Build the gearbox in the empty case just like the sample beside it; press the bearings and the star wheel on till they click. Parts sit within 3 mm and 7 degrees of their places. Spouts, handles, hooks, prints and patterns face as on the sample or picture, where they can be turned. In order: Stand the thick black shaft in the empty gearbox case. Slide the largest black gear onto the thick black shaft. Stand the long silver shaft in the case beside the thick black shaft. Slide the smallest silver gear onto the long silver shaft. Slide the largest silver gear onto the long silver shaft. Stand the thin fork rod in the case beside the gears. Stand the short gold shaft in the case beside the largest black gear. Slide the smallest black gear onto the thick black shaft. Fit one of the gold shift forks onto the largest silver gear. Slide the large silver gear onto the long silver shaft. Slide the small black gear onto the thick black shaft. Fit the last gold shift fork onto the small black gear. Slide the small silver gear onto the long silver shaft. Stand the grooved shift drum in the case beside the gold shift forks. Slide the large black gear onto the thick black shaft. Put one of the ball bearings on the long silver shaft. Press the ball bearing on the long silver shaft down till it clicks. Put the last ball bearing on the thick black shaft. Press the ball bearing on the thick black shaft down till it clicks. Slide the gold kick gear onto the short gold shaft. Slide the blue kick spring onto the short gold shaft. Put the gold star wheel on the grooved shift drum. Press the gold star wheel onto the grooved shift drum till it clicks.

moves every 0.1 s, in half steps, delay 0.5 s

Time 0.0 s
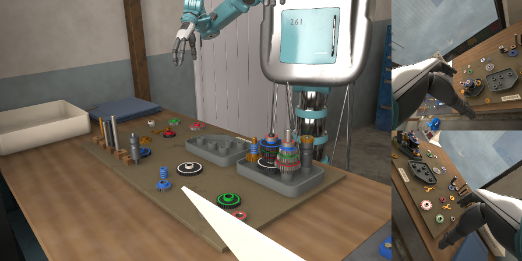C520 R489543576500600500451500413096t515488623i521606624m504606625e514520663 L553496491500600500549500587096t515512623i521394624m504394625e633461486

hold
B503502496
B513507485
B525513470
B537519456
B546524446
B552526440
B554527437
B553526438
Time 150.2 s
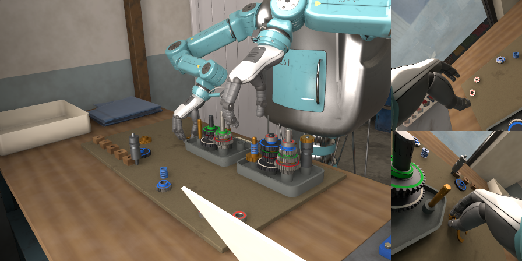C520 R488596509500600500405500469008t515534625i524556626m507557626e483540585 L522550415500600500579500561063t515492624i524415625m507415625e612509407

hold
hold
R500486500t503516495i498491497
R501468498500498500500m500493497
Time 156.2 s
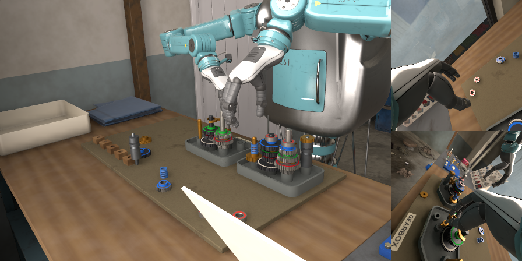C520 R519571487507600495533493406006t515535624i525556626m507557625e478527578 L522550415500600500579500561063t515492624i524415625m507415625e612509407

hold
hold
hold
hold
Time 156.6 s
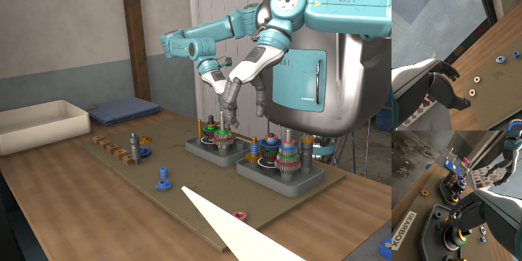C520 R518574487507600495533493406006t515535624i525556626m507557625e479528578 L522550415500600500579500561063t515492624i524415625m507415625e612509407

Rt504518494i497488495
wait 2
R500502500
R502502501
R502504501
R500504500
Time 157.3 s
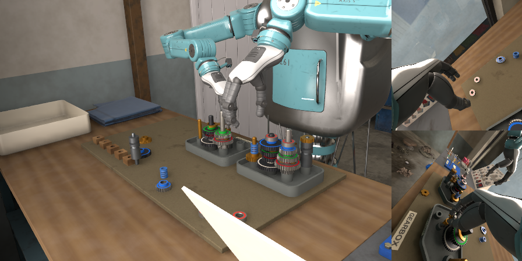C520 R518574487507600495533493406006t515535624i525556626m507557625e479528578 L522550415500600500579500561063t515492624i524415625m507415625e612509407

R500506500
R500508500
R500510500
R500510500
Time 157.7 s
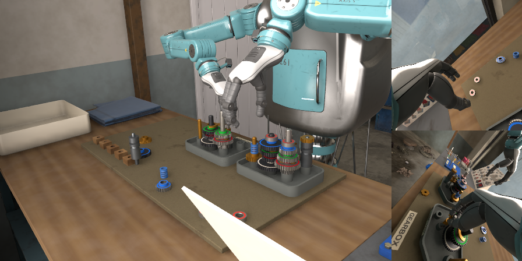C520 R519574487507600495533493406006t516535625i525556626m507557625e479529578 L522550415500600500579500561063t515492624i524415625m507415625e612509407

hold
hold
hold
Rt502509497i498494498m500496498
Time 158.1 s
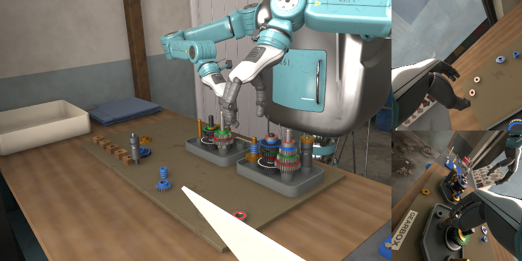C520 R519576487507600495533493406006t516535625i525556626m507557625e479529579 L522550415500600500579500561063t515492624i524415625m507415625e612509407

R500498500t499500500i500499500m500499500
Rt500499500i500501500m500501500
Rt500499500i500502500m500502500
Rt501499500i500502500m500502500
Rt501498500i500503500m500503500
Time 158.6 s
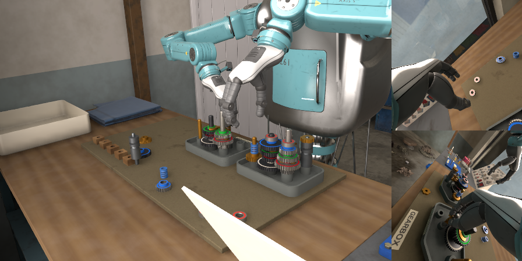C520 R519577487507600495533493406006t516535625i525556626m507557625e479530579 L522550415500600500579500561063t515492624i524415625m507415625e612509407

Rt500492500i500511500m500509500
Ri499511499m500509500
Rt499495499i499507499m500506500
hold
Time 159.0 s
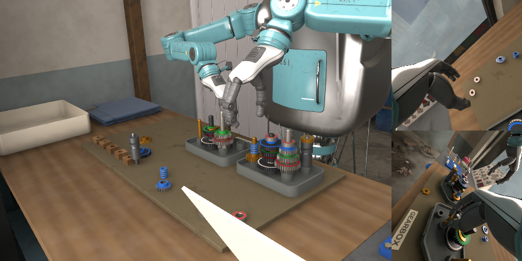C520 R519577487507600495533493406011t515533625i525558626m507559625e479530579 L522550415500600500579500561063t515492624i524415625m507415625e612509407

R500498500
R500486500t500494500i500506500m500506500
R500470500t500488500i500511500m500512500
R498446496500502500500i500511500
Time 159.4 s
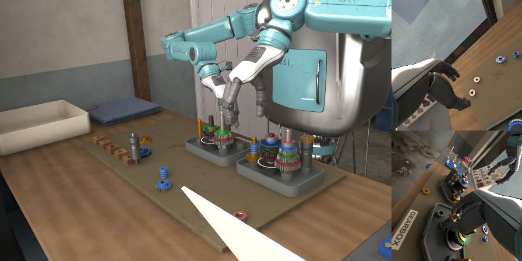C520 R519577487507600495533493406026t515526625i524567625m507567625e479530579 L522550415500600500579500561063t515492624i524415625m507415625e612509407

R491428489500506500500
R473432469500514500500e493460475
R453450445502526501500
R439484427503534502500
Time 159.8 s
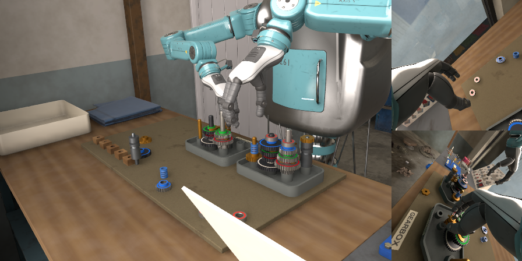C520 R519575487507600495533493406033t515523624i524571625m507571625e479529579 L522550415500600500579500561063t515492624i524415625m507415625e612509407

R434514421503538502500
R431536421503538502500
R431542421503538502500
R432544420503538502500e517512431
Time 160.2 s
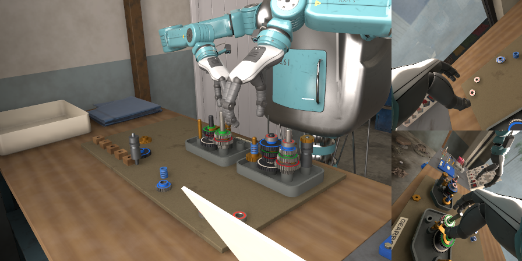C520 R513561481506600494523493403051t515514624i524580625m507580625e478521574 L522550415500600500579500561063t515492624i524415625m507415625e612508408

R430544418502538504500e522510427
R430544418502538504500e529512425
R432546420503538502500e536514418
R434554424503538502500e546516415
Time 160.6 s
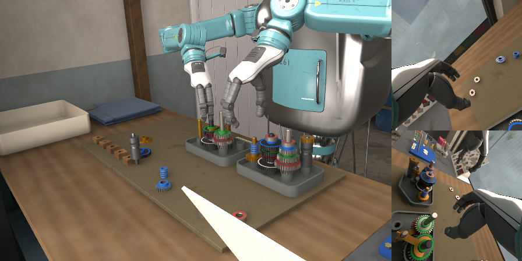C520 R501565467504600496500496400051t515514624i524580625m507580625e479522564 L522550415500600500579500561063t515492624i524415625m507415625e612509407

R436560427502536504500e554518413
R453564445500526503500
R471564465500516503500
R484550484500508503500
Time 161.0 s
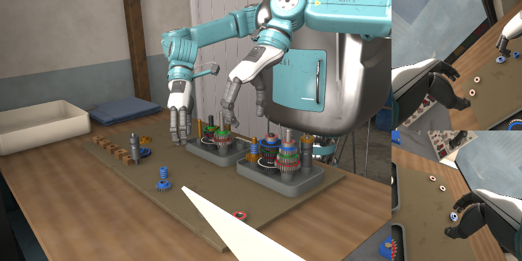C520 R487573450502600498474499404051t515514624i524580625m507580625e483525549 L522550415500600500579500561063t515492624i524415625m507415625e612508408

R493534495
R498516499
R500508500
hold
